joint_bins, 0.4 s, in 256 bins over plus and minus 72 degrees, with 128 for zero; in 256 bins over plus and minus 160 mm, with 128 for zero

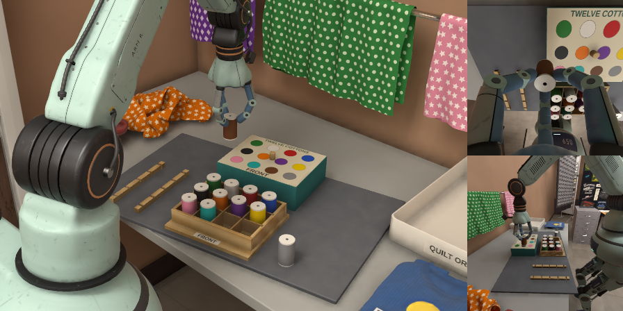R joints -19 35 89 -3 49 130, 514 185 941, 1 1 -100, -33 -94 -1, 27, tips 0 -22 146, 18 11 146, -18 10 146. Torso joints 286. Base. Camera -447 -712 1603, 64 59 -50, 68 -74 0

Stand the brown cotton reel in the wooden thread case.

135 110 162 128 112 128 21 128 128 128 128 128 128 128 128 128 128 128 128 128
